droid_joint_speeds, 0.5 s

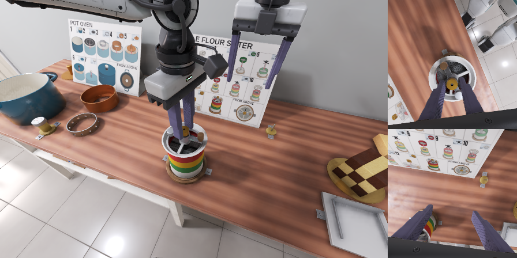R joints 116 20 -101 66 -67 98 -116, 540 -131 1064, 0 0 -100, -32 -95 0, 93. L joints 124 18 -112 98 -58 76 127, 417 41 989, 0 -1 -100, -84 55 -1, 34. Torso joints 319. Base. Camera 149 3 1287, 67 3 -74, 4 -100 0

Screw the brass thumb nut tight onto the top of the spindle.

[0.00, 0.00, 0.00, 0.00, 0.00, 0.00, 0.00, 0.28, -0.01, 0.01, 0.02, 0.00, -0.02, 0.01, 0.04, 0.86, 0.000, 0.000, 0.000, 0.000]
